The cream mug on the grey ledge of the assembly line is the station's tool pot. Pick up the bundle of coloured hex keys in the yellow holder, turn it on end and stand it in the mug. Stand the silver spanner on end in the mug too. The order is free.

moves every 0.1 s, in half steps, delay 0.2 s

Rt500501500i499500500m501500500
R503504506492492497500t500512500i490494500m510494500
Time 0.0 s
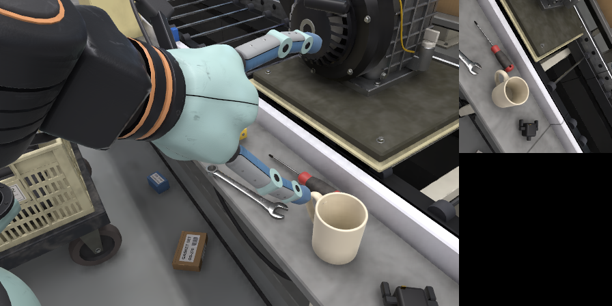C539 R504549325554558561583475451142t500418647i571541647m429541647e401460283

R504508516480480493500
R507514526471470489500t500510499i491495499m509495499
R507518531465464486500t500507499i491495499m509495499
R508522536464460484500t500506500i490495500m510495500
R510524540464458481500t500505500i490494500m510494500
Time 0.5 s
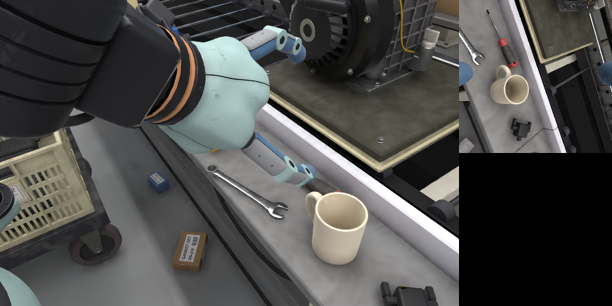C539 R505552330546566559588461475118t500432646i558533647m442533647e405460282

R509526543465458483500t500506500i489494500m511494500
R508528544465458483500t500507500i490494500m510494500
R509530546467458482500t500508500i490494500m510494500
R509530549468458480500t500508500i490494500m510494500
R508532550467456479500t500509500i490494500m510494500
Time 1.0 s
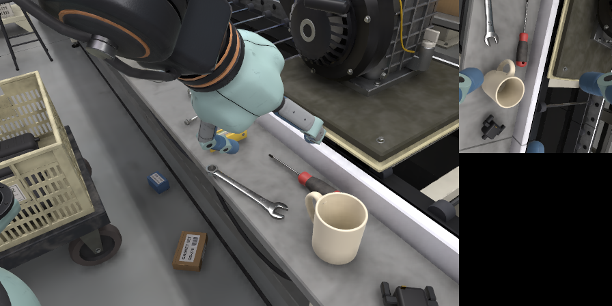C539 R507560341536578551580446526088t500443647i542525647m458525647e418461283

R508534550468456480500t500509500i496497500m504497500
R508536550468456480500t500511500i496498500m504498500
R508536550470456479500t500511500i498499500m502499500
R508536550471454478500t500506499i489494497m511494497
R506536551473454479500t500504500i499499500m501499500
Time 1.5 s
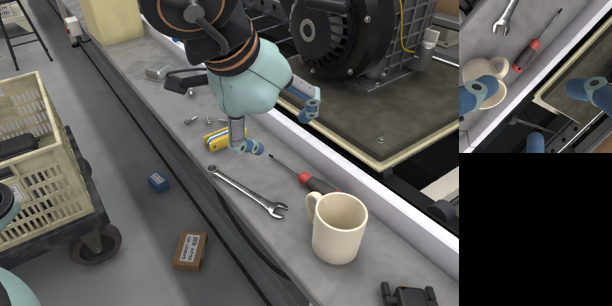C539 R510569354533586540549448570064t500458647i534520647m466520647e430464290

R506536551473456479500t500509498i490494497m510494497
R503536551471456478500t500502500i504502501m496502501
R501536551473454476500t500499501
R501534551474454478500
R496534552474454478500
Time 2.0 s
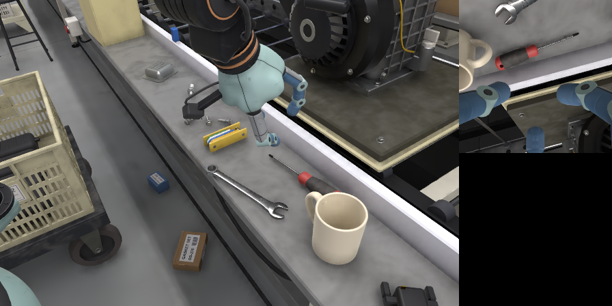C539 R511579367535588532509464593051t500465646i528516645m472516645e439468299

R493532552476454476500
R489530550476454473500
R488528552476454473500
R484526553477454475500
R481524553478454474500
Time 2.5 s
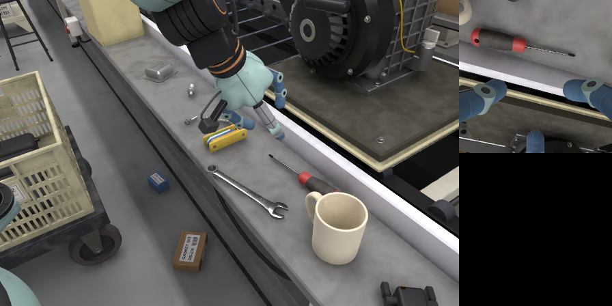C539 R509588382543587526458493590059t500462647i532518646m468518646e445475314

R479524551478454474500
R477524551477454472500
R475524553479454471500
R474524551480454469500
R472524550480454469500
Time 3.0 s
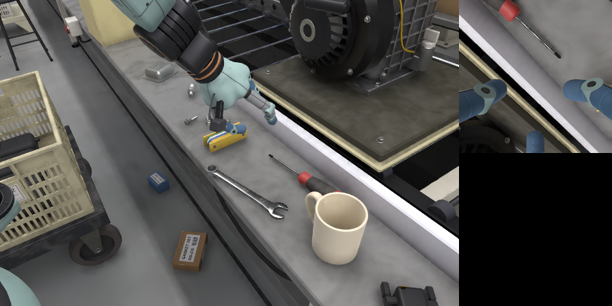C539 R504595397552581529426526562059t500462647i532518646m468518646e446480325

R471524548480456469500
R468524545480456469500
R464524544479456468500
R461524541479458468500
R460524536477460466500
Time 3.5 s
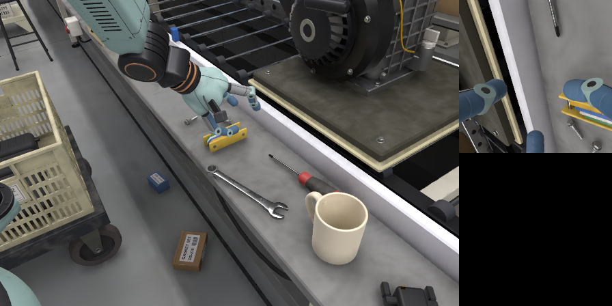C539 R496601409559572536419554524059t500462647i532518646m468518646e445485335

R458524531477462466500
R454524526476462465500
R455524519476468468500
R460522515477474472500
R473514509485484481500
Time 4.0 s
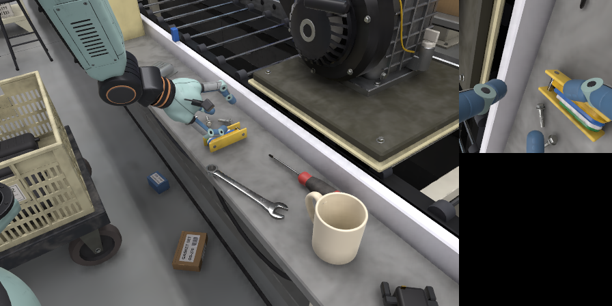C539 R484608418566561544442579479059t500462647i532518646m468518646e440493348

R489506502
R499502499499500499500
R501500499
hold
R500500500
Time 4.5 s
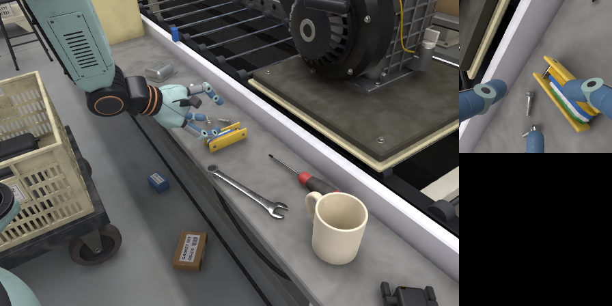C539 R480609419568558545451581469059t500462647i532518646m468518646e438495352

R500518497
R497544494499502499500
R496554493499504499500
R496548493499504499500
R496536493
R496526496t500502499i499500500m501500500
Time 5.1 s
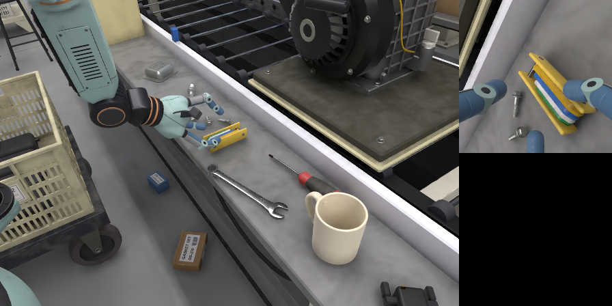C539 R480618418569558543451582470059t500462647i532518646m468518646e439503357

R497516497t500513499i490494500m510494500
Rt500512500
R500504500t500511500i490494500m510494500
R500504500t500508500i502501500m507496500
Rt500505500m499501500
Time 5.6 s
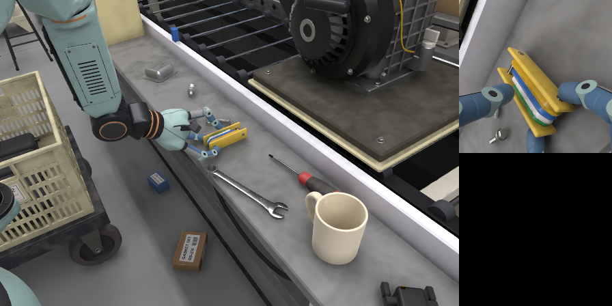C539 R479623417570558542451582470040t500473646i525514647m475514647e440506359

R500502500t500504500
Rt500504501
Rt500504500i500501500
Rt500505500
Rt500506500
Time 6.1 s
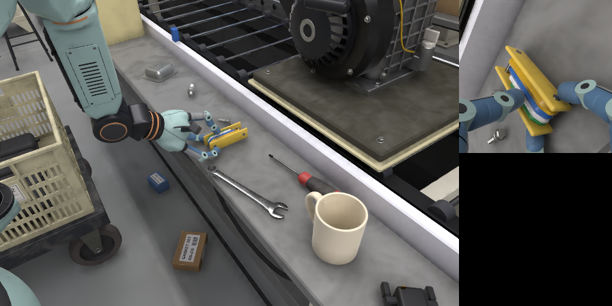C539 R479624417570558542451582470037t500481647i528516647m475514647e440506359

Rt500501500i499500500m501500500
Rt500505497i492495498m508496497
hold
Rt500506497i492495497m508496497
Rt500506498i491496497m508496498
Rt500507497i490496497m509495497
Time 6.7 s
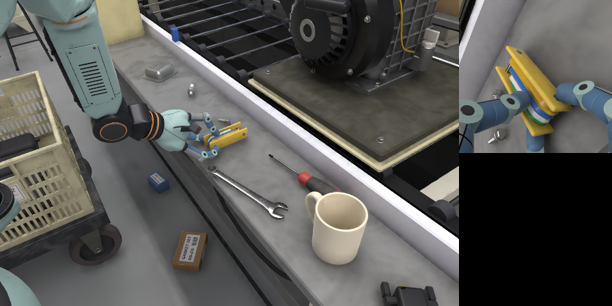C539 R479624417570558543451582470029t500487646i525514646m478512646e440506359

Ri489495496m510495496
Rt500508497i488495496m511495496
Rt500508496i487494495m512494495
R500494500t500509496i486493495m513494495
R500484500t500510495i485493494m514493494
R507472493498508504500i483492493m516493493
R519464485498520510500i482492492m517493492
R532458476498530513500i481492492m519492492
R541456465499534514500t500506497i480492491m520492491
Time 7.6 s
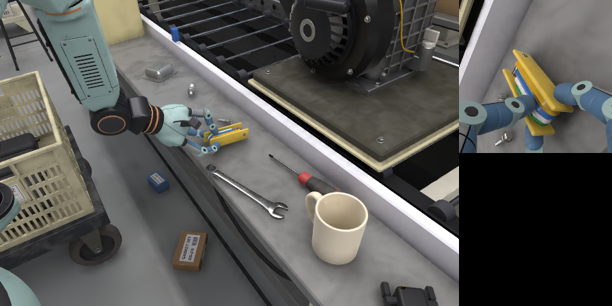C539 R481619415570560537446580473025t500491644i525513646m478511646e439501356

R547456457498536515500t500506497i479492491m521493490
R549460450496534517500t500507496i477492489m523493489
R552462444498534518500i476491488m524493488
R553462443499536517500t500507496i475491488m525493487
R549458441501534518500t500507496i474491487m526493486
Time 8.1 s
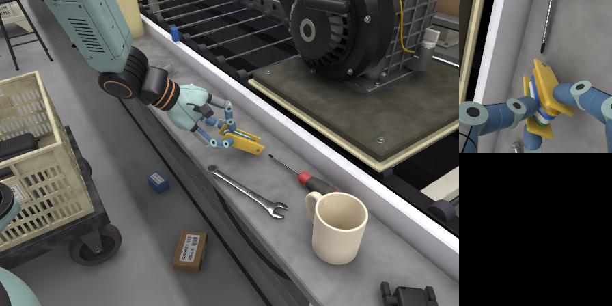C539 R494608402568572514429570492023t500493643i524512645m478509645e442491345

R549452438501534518500t500508496i473491487m527493486
R548448437502534520500i472490486m528492485
R547448438503534519500t500509495i470489484m530492484
R545446440505534517500i469489483m531491483
R545444437506534519500i468488482m532491481
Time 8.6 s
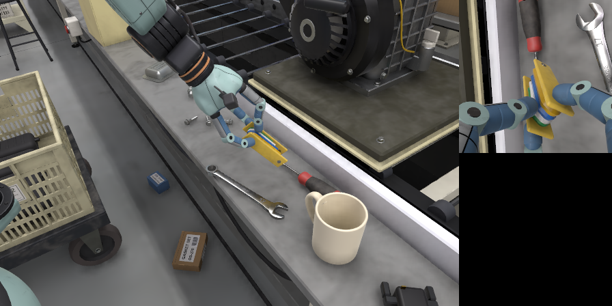C539 R506596385556583496419556518022t500494643i524512645m479510645e446483331

R545448434506532522500t500510494i467488481m533490480
R547450435506530522500i466488480m534490479
R548452434508532520500i465487479m535490478
R545458434509532519500t500510494i464486478m536489477
R545464431510530520500t500511493i463486476m537489476
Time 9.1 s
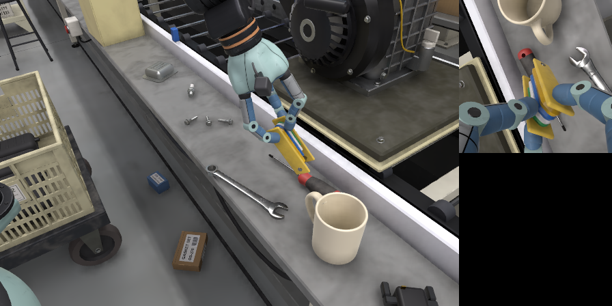C539 R518582367536592488419538546022t500494643i524512645m479510645e449478317

R545470431510530523500t500511494
R544478435510528523500t500510494
R542488440512528522500i463487477
R538494446515526522500
R533498453515524522500t500509495
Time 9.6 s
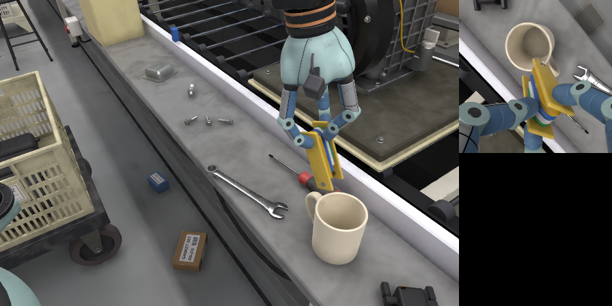C539 R528575351515598491428518568021t500494643i524512645m479510645e453479310

R523500468512518516500
R509500486t500508495m538490475
Ri463487476
Rt500508496
Rt500507496i463488477m537491476
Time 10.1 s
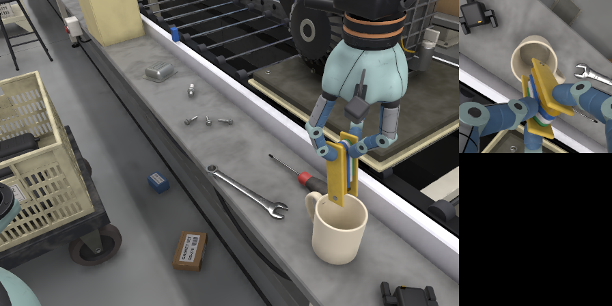C539 R534575343501600499438501579021t500494643i524512645m479510645e460483305

R503516497501502504500
R507540496507504510500t500507496m538491475
R509568495512504513500
R507588493515502511500t500506497
R503586494514500509500m538492476
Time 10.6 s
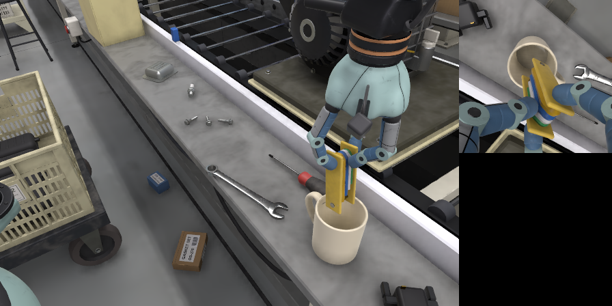C539 R535584342495600504440494580022t500494643i524512645m479510645e465487306

R499574499510500507500t500505497i462489476
R499554501507500505500
R500534500t500505498i463489477
R500522500t500504498
R500518500i464488477m537491476
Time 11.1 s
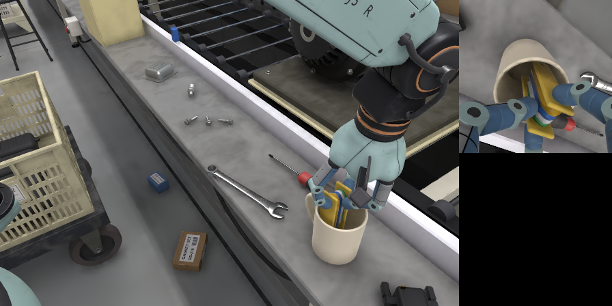C539 R535602342489599512441484579022t500493643i524512645m479510645e472495306

R499512501493500495500t500502499i482493492m518493492
R499502501485500489500t500500499i500500501m500500501
R496496504479500484500t500498500i502502500m498501500
R496496504477500481500t500496500i503503500m497503500
R498496504477500481500t500480502i509507500m491508500
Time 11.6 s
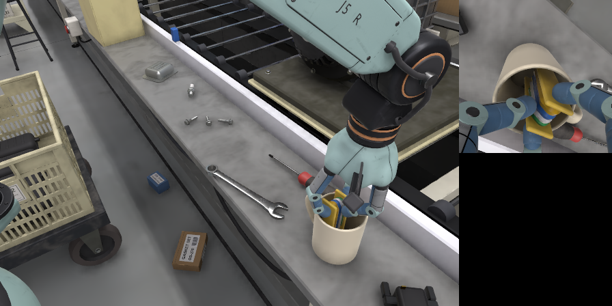C539 R535604342496600503440496580026t500492643i526512646m477510646e471494308

R498492504475500482500t500479502i510508500m490509500
R497488503478500485500t500483502i511509501m492507501
R497486503484500488500i509508501m493506501
R499482501490500493500t500497501i508507501
R499478501i498499501m501500501
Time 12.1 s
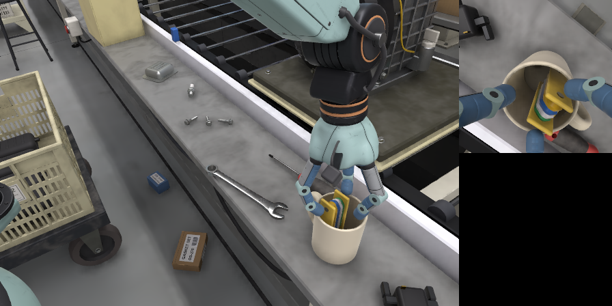C539 R535601342511598483441520579058t500469646i537522646m468519646e467491313

R500482500499500499500i492495500m505497500
Ri489493500
Rm504497500
Ri495497500
hold
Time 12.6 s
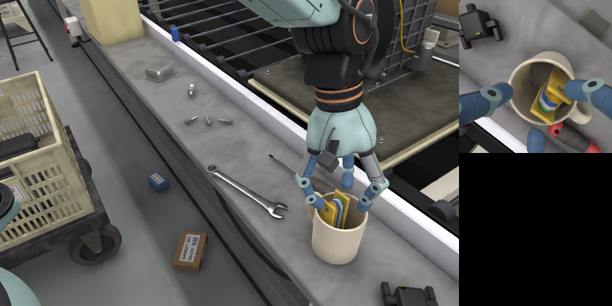C539 R535598342513597481442523578051t500468647i530518647m471517646e465490313

R499494501500494500500i499499500
R497484503501486501500
R490478507500478503500
R482478513500472503500
R475482520501466504500
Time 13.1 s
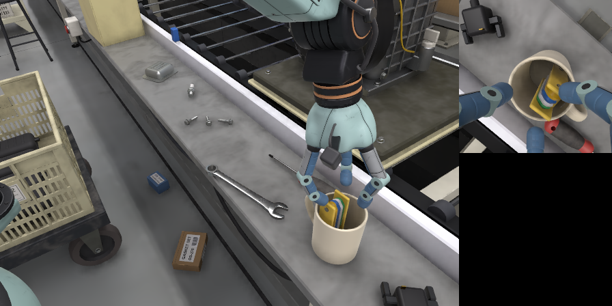C539 R534595343514598483434522572049t500468647i528516647m472516647e464488312

R468490524500464506500
R465496527498464504500
R466498528501464504500
R468500527501464504500
R466502525501464504500
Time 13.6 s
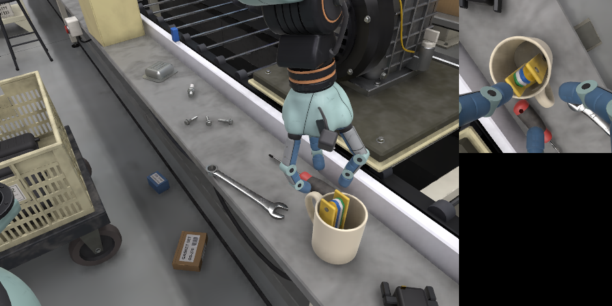C539 R526592349515598487415520549049t500468647i528516647m472516647e459484312

R465504527500464506500
R466506525500464506500
R466510525501464504500
R468512527501464504500
R469516526501464504500
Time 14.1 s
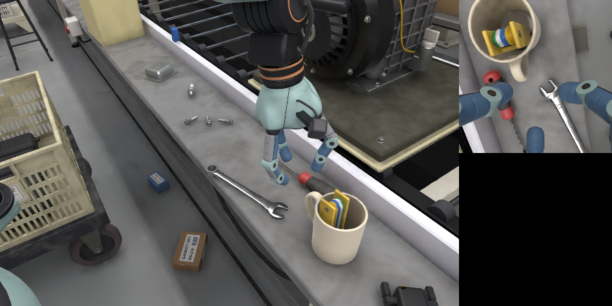C539 R516594357514599493402515514049t500468647i528516647m472516647e455481314

R471518524500464506500
R471522521500464506500
R474526522500464503500
R475530520500464503500
R477532519501464504500
